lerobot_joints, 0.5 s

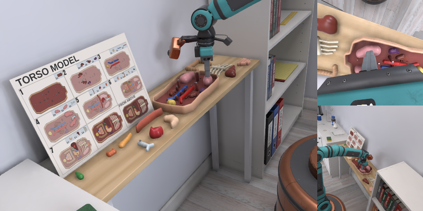R joints 11 -3 119 0 63 -19, 583 -99 809, 1 0 -100, -14 99 0, 0. Camera 411 1032 1292, 29 -83 -47, -96 -26 -13
{"j1.pos": 10.8, "j2.pos": -2.8, "j3.pos": 119.1, "j4.pos": 0.0, "j5.pos": 63.3, "j6.pos": -18.8, "grip.pos": 0}

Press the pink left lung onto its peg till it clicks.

{"j1.pos": 10.7, "j2.pos": -2.1, "j3.pos": 120.0, "j4.pos": 0.0, "j5.pos": 61.7, "j6.pos": -18.7, "grip.pos": 0}
